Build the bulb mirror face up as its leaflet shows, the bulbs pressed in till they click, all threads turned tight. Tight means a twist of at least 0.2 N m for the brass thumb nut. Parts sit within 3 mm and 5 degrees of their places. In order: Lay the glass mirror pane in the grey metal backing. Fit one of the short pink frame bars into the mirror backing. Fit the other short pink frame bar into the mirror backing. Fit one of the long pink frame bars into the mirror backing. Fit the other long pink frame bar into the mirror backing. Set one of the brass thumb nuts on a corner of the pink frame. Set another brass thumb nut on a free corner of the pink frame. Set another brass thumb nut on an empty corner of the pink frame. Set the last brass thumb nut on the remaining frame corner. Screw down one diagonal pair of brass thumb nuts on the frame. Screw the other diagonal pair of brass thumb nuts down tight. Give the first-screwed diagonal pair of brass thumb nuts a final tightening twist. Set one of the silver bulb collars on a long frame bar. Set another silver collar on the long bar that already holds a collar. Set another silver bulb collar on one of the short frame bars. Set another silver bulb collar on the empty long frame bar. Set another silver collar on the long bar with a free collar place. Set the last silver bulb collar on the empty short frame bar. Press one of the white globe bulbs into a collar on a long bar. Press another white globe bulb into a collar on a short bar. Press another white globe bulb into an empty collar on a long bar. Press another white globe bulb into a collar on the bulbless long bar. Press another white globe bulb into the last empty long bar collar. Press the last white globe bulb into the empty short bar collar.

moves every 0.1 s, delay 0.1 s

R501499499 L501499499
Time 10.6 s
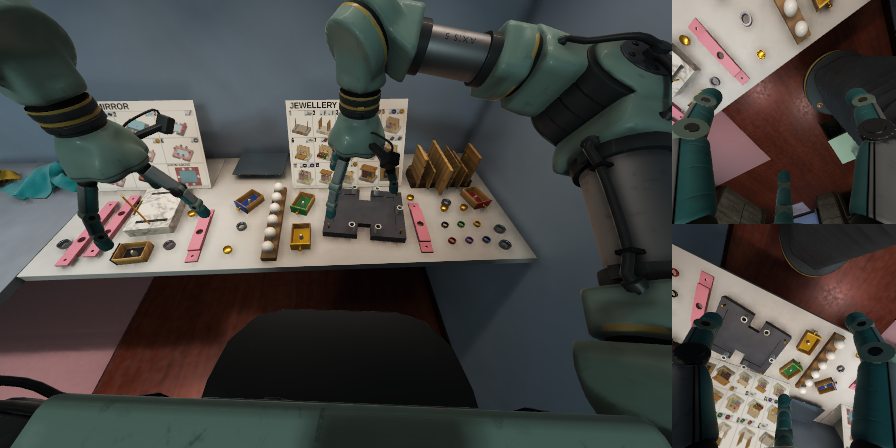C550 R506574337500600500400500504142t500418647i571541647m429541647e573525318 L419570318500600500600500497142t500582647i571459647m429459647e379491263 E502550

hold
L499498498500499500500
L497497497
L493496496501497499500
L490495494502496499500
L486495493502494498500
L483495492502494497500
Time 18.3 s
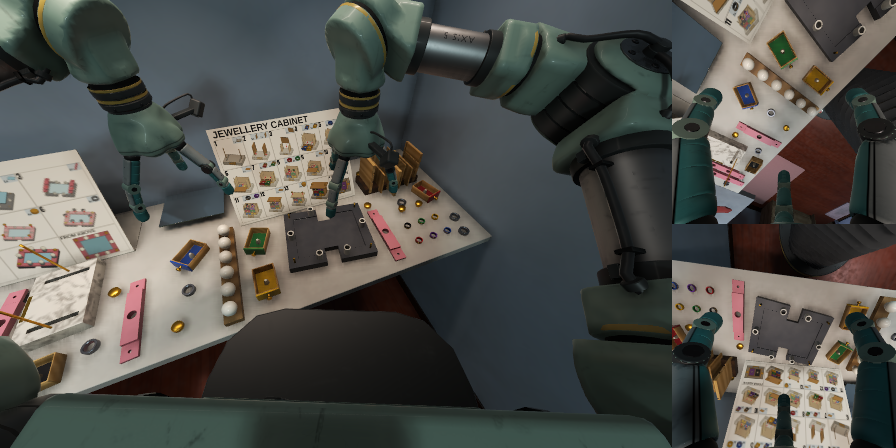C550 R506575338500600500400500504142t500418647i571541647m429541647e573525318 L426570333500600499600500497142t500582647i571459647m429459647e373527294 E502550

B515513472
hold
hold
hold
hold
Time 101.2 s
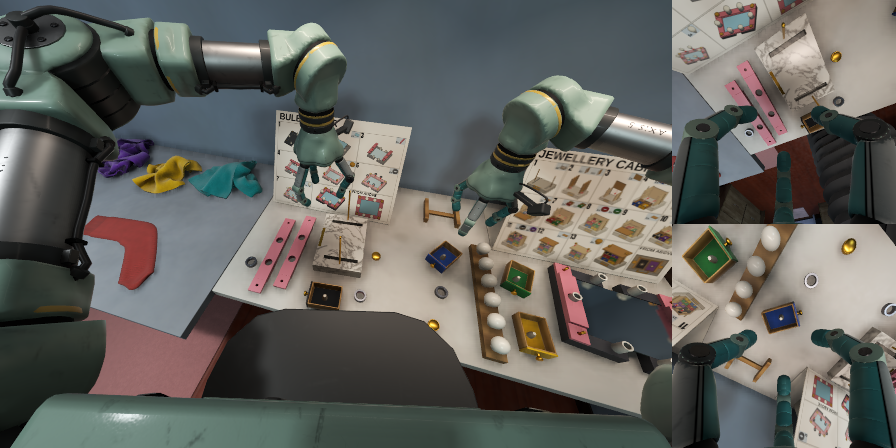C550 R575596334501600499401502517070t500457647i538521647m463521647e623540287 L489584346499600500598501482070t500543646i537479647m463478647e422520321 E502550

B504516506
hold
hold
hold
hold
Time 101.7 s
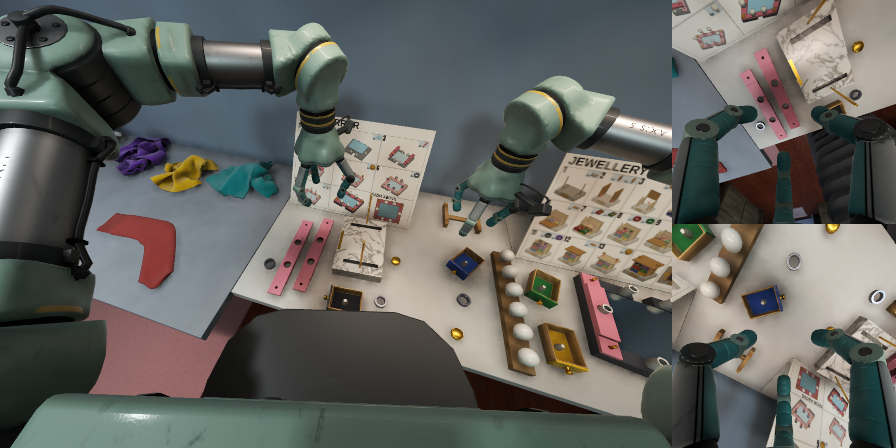C550 R575597334501600499401501517070t500457647i538521647m463521647e625540285 L490584346499600500598501482070t500543646i537479647m463478647e425520321 E502550

hold
hold
hold
hold
hold
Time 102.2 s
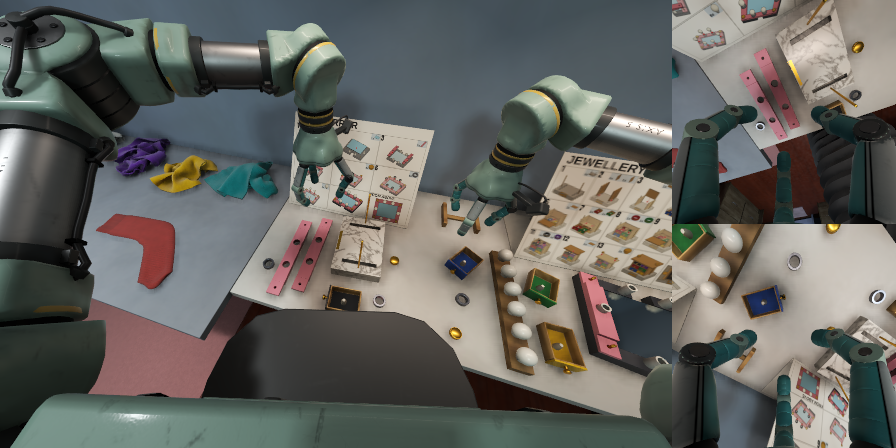C550 R575597335501600499401502517070t500457647i538521647m463521647e625540286 L489585346499600500598501482070t500543646i537479647m463478647e424521321 E502550

hold
hold
hold
L483516496500501500500t500496500i497502500m504502500
L469532493500502500500t500497500i495502499m504503499
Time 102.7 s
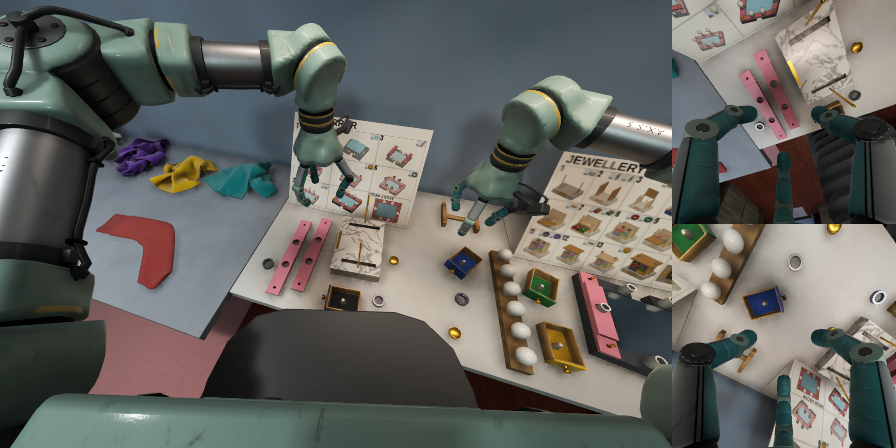C550 R575597335501600499401501517070t500457647i538521647m463521647e624540286 L489584346499600500598501482070t500543646i537479647m463478647e424521321 E502550

L456547490500503499500i497501500m502502500
L452552489500503499500t500497500i497502500m503502500
L451554489500503499500t500494499i493504499m507504499
L453555489500503499500t500498500i498502500m502501500
L458557490500503499500t500501500i502499500m498499500
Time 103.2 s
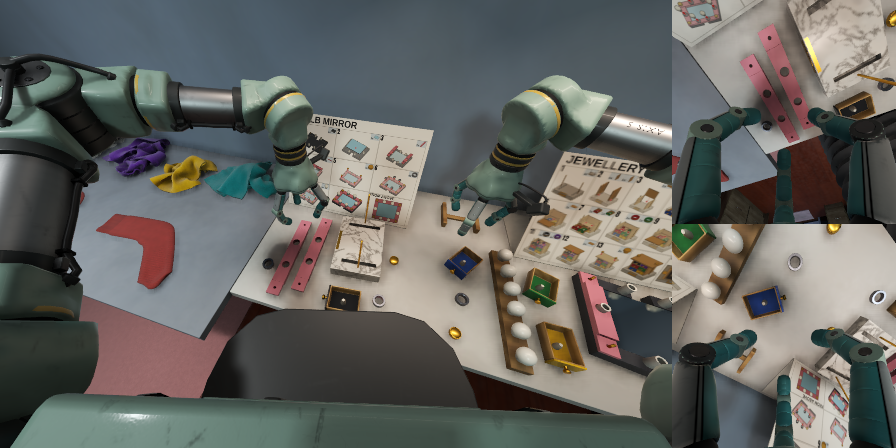C550 R575597335501600499401501517070t500457647i538521647m463521647e624540286 L474601343499600500598501478058t500538646i532482646m468482646e409531319 E502550

L464558491500503499500t500503501
L476551494
L487539497
L495523498
hold
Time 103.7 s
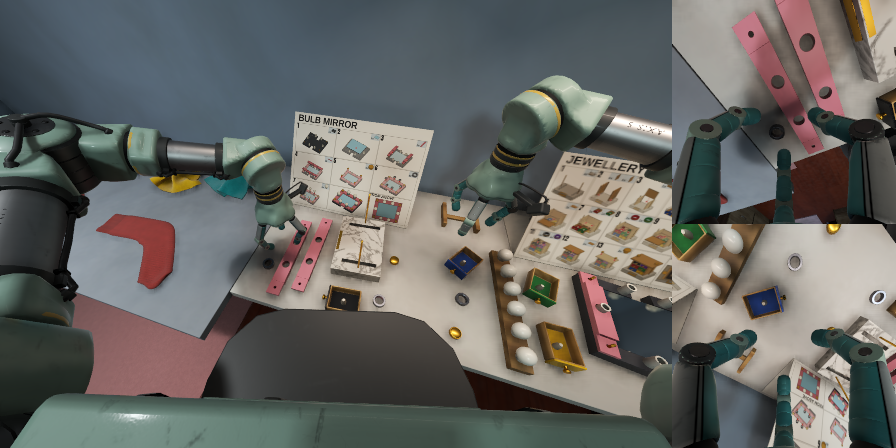C550 R575597335501600499401501517070t500457647i538521647m463521647e625540286 L461623341501600500597499475062t500539647i533481646m466481646e398544316 E502550

hold
hold
hold
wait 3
L501499499
hold
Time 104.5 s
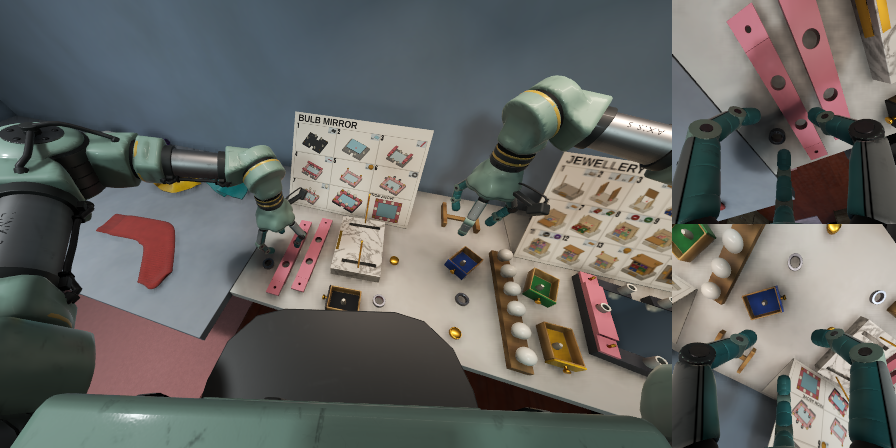C550 R575597335501600499401501517070t500457647i538521647m463521647e624540286 L461626341500600500597500475062t500539647i533481646m466481646e398546316 E502550

hold
hold
hold
L500512500500502500500
L501525500500503501500
L502533500
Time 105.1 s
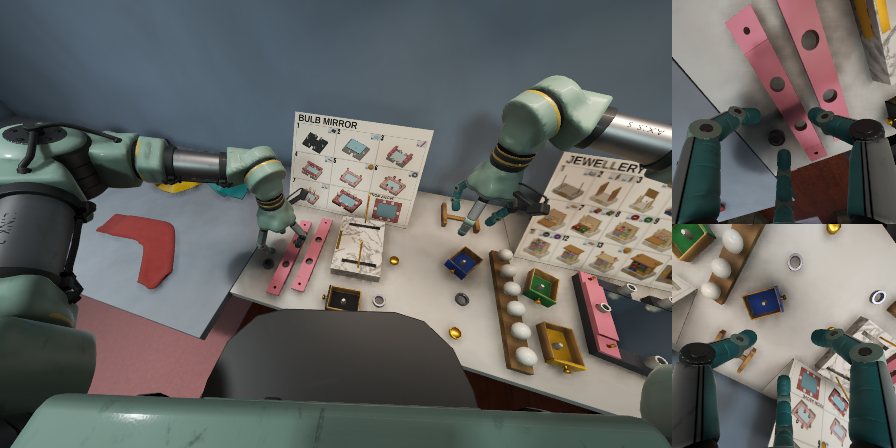C550 R575597335501600499401501517070t500457647i538521647m463521647e624540286 L462627341500600500597500474062t500539647i533481646m466481646e398546316 E502550

L501532500501502500500
L501527500
L500522499
L500513499
L499506498500500500500
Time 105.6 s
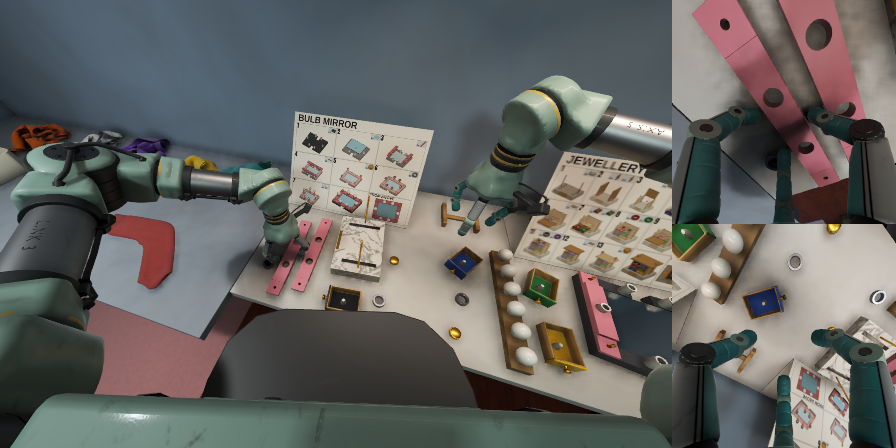C550 R575597335501600499401501517070t500457647i538521647m463521647e624540286 L462639341500600500596500472062t500539647i533481646m466481646e400554318 E502550

hold
hold
Lt500495500i496502501m504502501
L500499499
Lt500495500i496502500m504502500
Lt500495500i495503500m505503500
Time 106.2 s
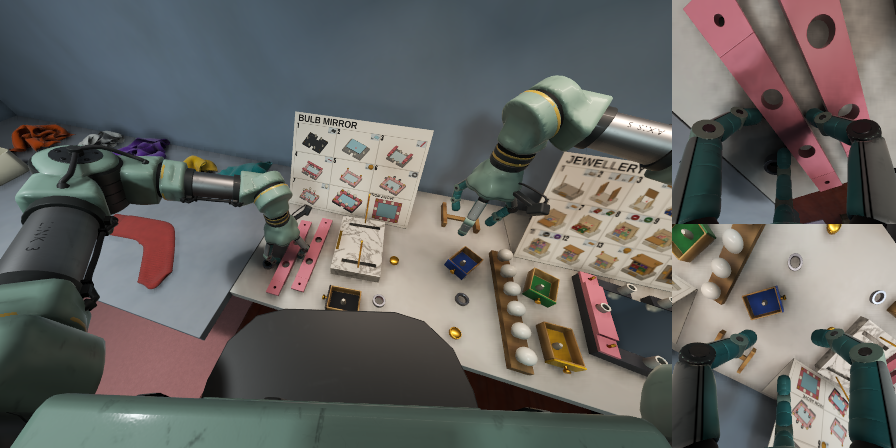C550 R575597335501600499401501517070t500457647i538521647m463521647e624540286 L462640341500600500596500472056t500536647i531482647m469482647e401555318 E502550

Lt500494500i495503500m505503500
Lt500499500
L499499499i495503500m500501500
Lt500500499i495504499
Li495504499
Lt500498499i498502499m502501499
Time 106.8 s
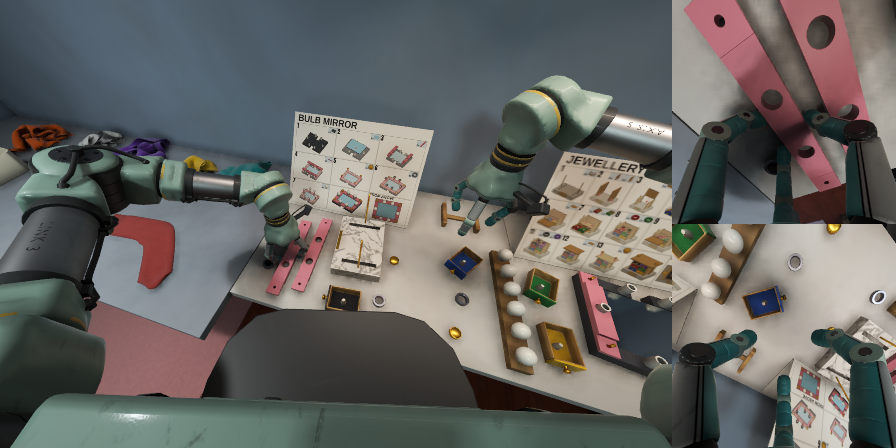C550 R575597335501600499401501517070t500457647i538521647m463521647e624540286 L462640341500600500596500472047t500535647i524485647m472484647e401555318 E502550

Lt500494499i495504498m507504498
Lt500490497i491506496m511506496
Lt500488497i489507495m511507496
Li492508496m507506497
Li496508498m502506499
Li499508499m500507499
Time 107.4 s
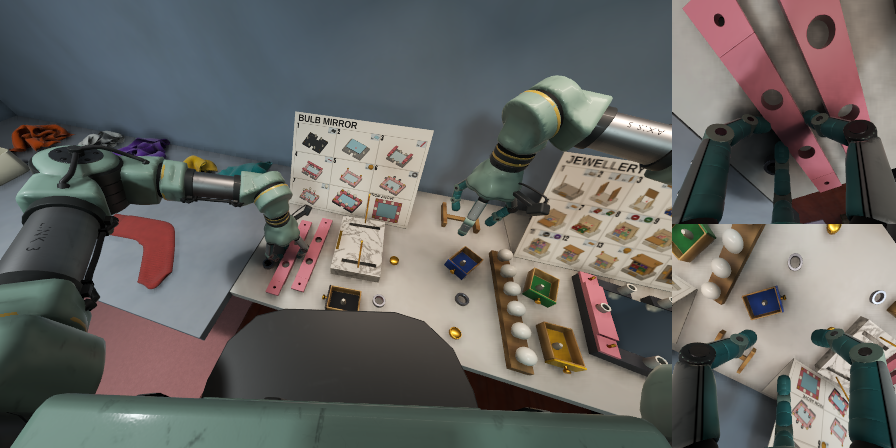C550 R575597335501600499401501517070t500457647i538521647m463521647e624540286 L462640341500600500596500472037t500533647i517486645m481486645e401555318 E502550

hold
hold
R493494499500492500500t500502500i498499500m502499500 L500484499i500509498m500508499
R486490500500484500500t500505499i493497499m507496499 L499468499t500489497i495506497m505505498
R479489500500478500500t500501500i498499500m502499500 L497447501
R476491500500475500500t500505499i494497499m506497499 L491436502
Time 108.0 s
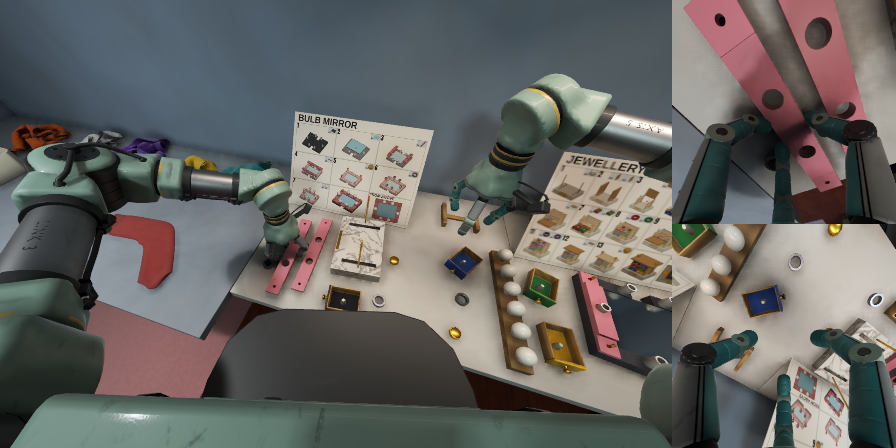C550 R573596335501600499401501511066t500459646i536520646m465520647e623539287 L462637341500600500596500472037t500534647i518487645m480486645e400553317 E502550

R474494500500475500500t500501500i500500501m499500500 L480434506
R473495501500475500500 L466439511
R473496501501475500500i502501500 L453449516
R473497501501475500500 L444458519
R473498500500474500500m500501500 L438465521
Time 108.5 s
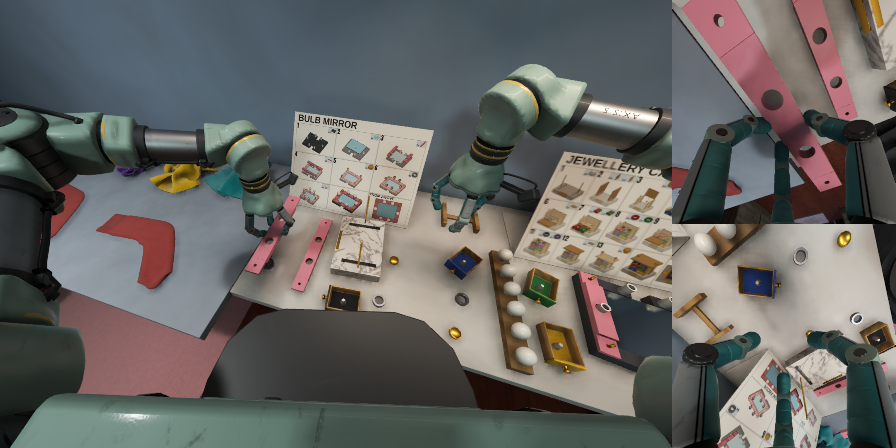C550 R562593336502600499404501473061t500461646i534520647m466519646e617536294 L451612345500600500596500472037t500533647i517486645m481486645e390536310 E502550

R473498500500474500500 L439470520
R473498501500475500500 L455479515
R474499501500475501500 L475487508
R474499501500475501500
R475499501500475501500
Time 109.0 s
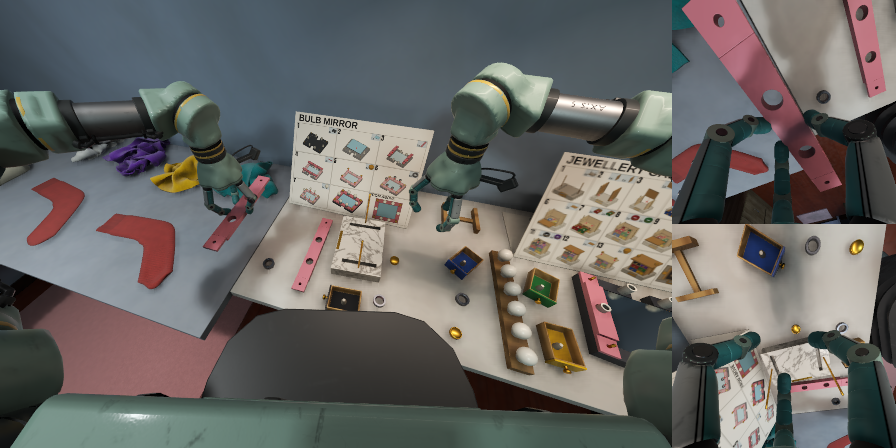C550 R553593336502600500417502444062t500461646i534520646m467520646e612535299 L433603352501600500596499472037t500533647i517486645m481486645e383532303 E502550

R475499500500475500500
R475499500500475500500
R474499500500475500500 L500499498
R473499501500475501500
R474498501500475501500
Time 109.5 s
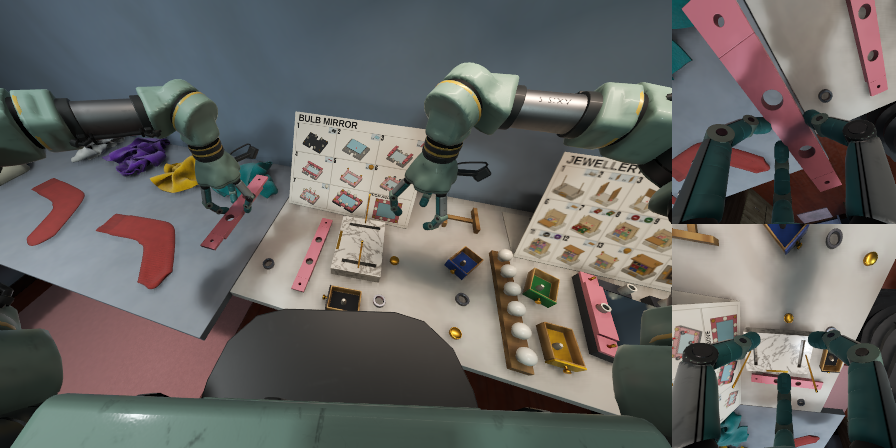C550 R543593337502600500441501419062t500461646i534520646m467520646e604533305 L433602352500600500596500472037t500533647i517486645m481486645e383532303 E502550

R474499501500474501500
R474499500500474500500
R474499501501475500500
R474498501501475500500
R474498501500475500500
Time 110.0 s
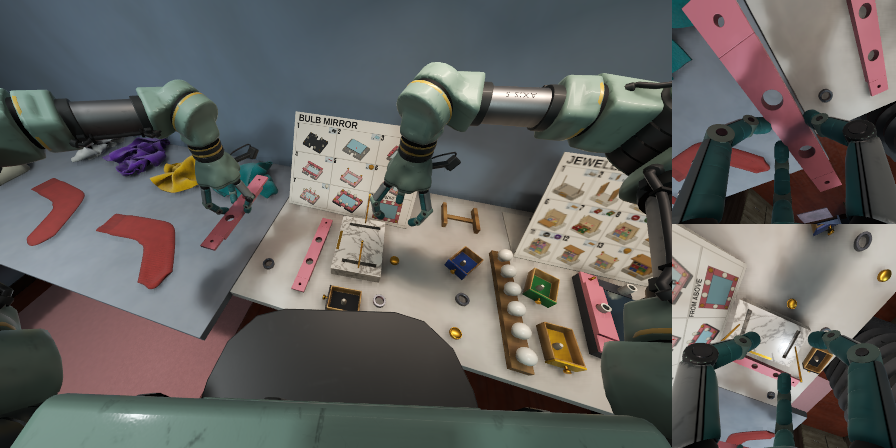C550 R532593338501600500473501404062t500461646i534520646m467520646e596531310 L433603352500600500596500472037t500533647i517486645m481486645e383532303 E502550

R475499500500475500500
R475499500500475501500
R475499500500475501500
R474499500500475501500
R474499501500475500500
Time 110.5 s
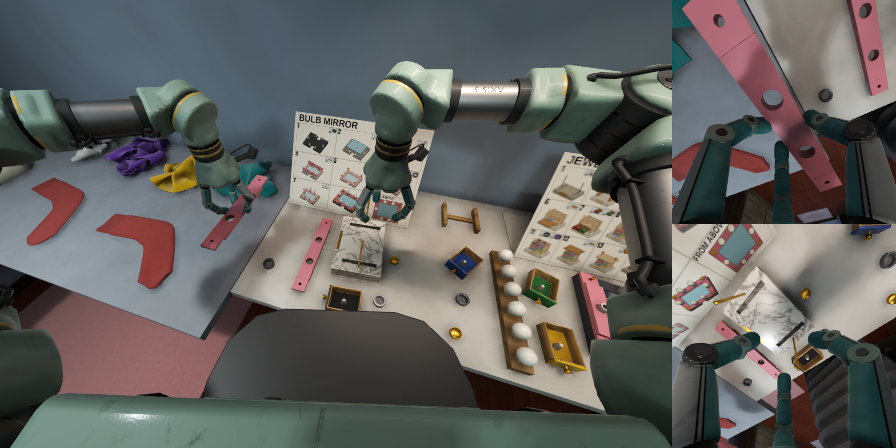C550 R521593339501600501508501400062t500461646i534520646m467520646e587530314 L433603352500600500596500472037t500533647i517486645m481486645e383532303 E502550

R474499501500475500500
R475499501500474500500
R475499501500475500500
R475499500500475500500
R475500500500475501500
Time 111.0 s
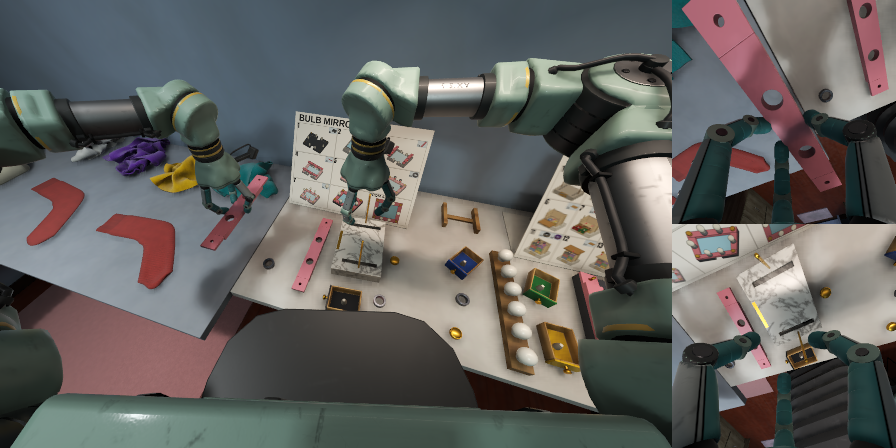C550 R511593340501600500542500409062t500461646i534520646m467520646e577528317 L433603352500600500596500472037t500533647i517486645m481486645e383532303 E502550

R475501500500475501500
R475502501500475501500
R476504501500475500500
R476506501500474500500
R477509500500474500500
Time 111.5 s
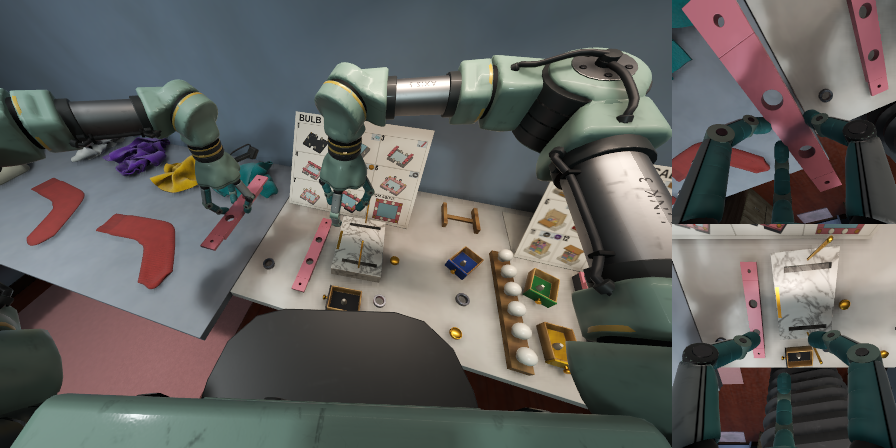C550 R500594340500600500571500429062t500461646i534520646m467520646e567528319 L433603352500600500596500472037t500533647i517486645m481486645e383532303 E502550

R478511500500475500500
R479513500500475500500
R480516500500476501500 Li496508498m503506498
R479526501501480501500
R478539500501486501500
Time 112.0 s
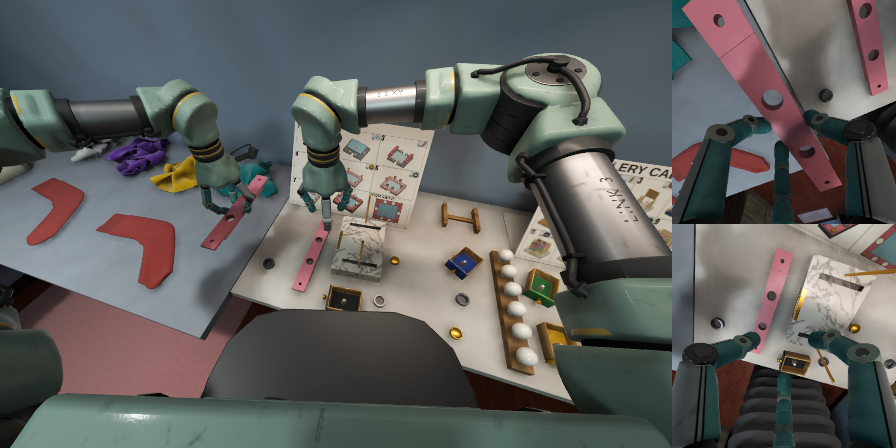C550 R490600341500600500592500461062t500461646i534520646m467520646e556531321 L433603352500600500596500472037t500533647i517486645m481486645e383532303 E502550

R481553501501492500500
R485562499
R492556499
R497543499
R500524499
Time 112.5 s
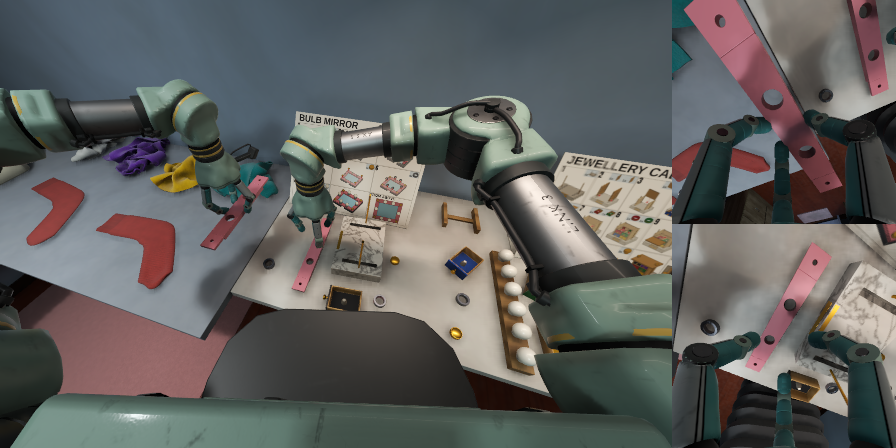C550 R484621342501600500596499471062t500461646i534520646m467520646e549545323 L433603352500600500596500472037t500533647i517486645m481486645e383532303 E502550

hold
hold
hold
hold
hold
hold
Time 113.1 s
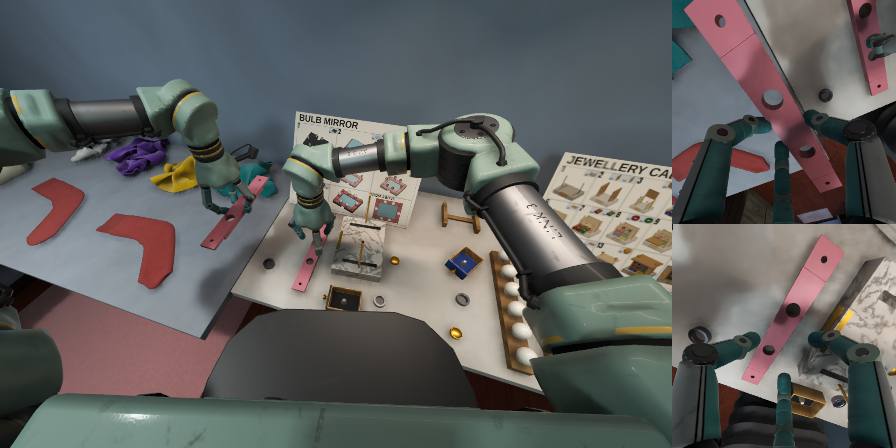C550 R484625342500600500596500470062t500461646i534520646m467520646e549547324 L433603352500600500596500472037t500533647i517486645m481486645e383532303 E502550

R503499498 L502498499
R504499498
hold
hold
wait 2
R500512499
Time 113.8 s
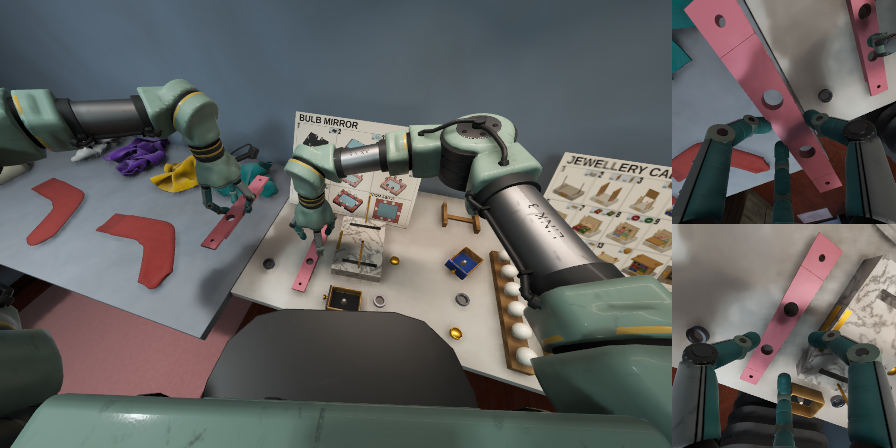C550 R484626342500600500596500470062t500461646i534520646m467520646e550547324 L433603352500600500596500472037t500533647i517486645m481486645e383532303 E502550

R500525499499499500500
R500533499
R500532500
R500526499
R501521499
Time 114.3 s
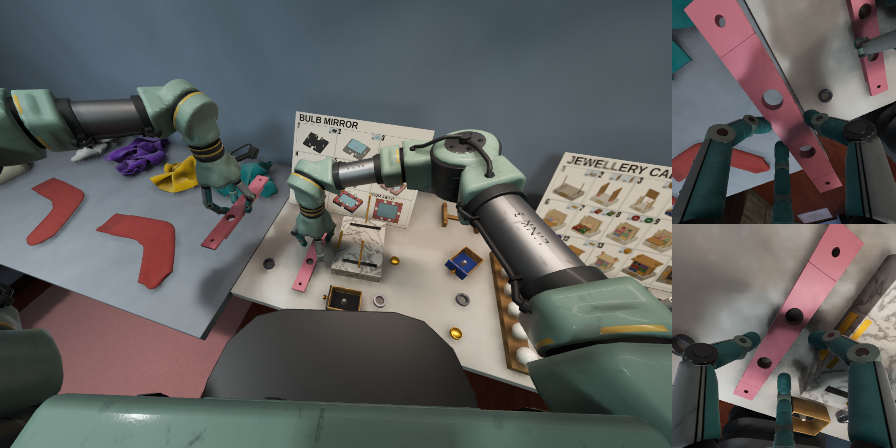C550 R484635342500600499596499471062t500461646i534520646m467520646e548553324 L433603352500600500596500472037t500533647i517486645m481486645e384532303 E502550

R501513498
hold
hold
hold
Rt500503500i497498500m503498500
Rt500504500i496498500m504497500
